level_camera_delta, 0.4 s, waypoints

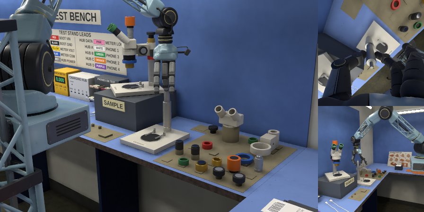R 25 376 1550, 1 100 -6, -12 -6 -99, 19, tips 0 -24 176, 30 94 176, 0 19 177, -30 95 176. Base. Camera 599, 0 29 96, 100 2 0

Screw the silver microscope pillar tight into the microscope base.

R496502498500525500503t500499499i500500500m500503500r500500500 B500500501
